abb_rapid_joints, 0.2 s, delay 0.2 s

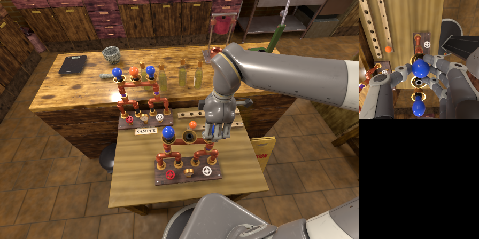R joints 38 39 104 122 -65 88 -157, 341 264 396, -1 0 -100, -83 -55 1, 40, tips 0 -29 175, 30 18 176, 0 35 179, -30 18 176. Torso joints 844. Base. Head 32 55. Camera 1 195 922, 48 30 -82, 53 -85 0
MoveAbsJ [37.8,39.2,103.7,122.0,-65.1,87.8,-156.5], vmax, fine, tool0;
g_MoveTo 40.5;
Set_thumb [0.0,-28.7,175.3];
Set_index [30.3,18.3,175.6];
Set_middle [0.0,35.0,179.0];
Set_ring [-30.3,18.1,175.7];
Set_torso [844.1];
Set_base [0.0,0.0,0.0];
Set_head [32.3,55.3];

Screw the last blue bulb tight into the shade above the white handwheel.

MoveAbsJ [40.9,32.7,102.4,122.2,-57.8,82.4,-120.0], vmax, fine, tool0;
g_MoveTo 25.5;
Set_thumb [0.0,-14.7,171.0];
Set_index [30.3,18.7,175.2];
Set_middle [0.0,15.6,174.4];
Set_ring [-30.3,18.3,175.3];
Set_base [0.1,0.0,0.0];
Set_head [32.1,55.3];
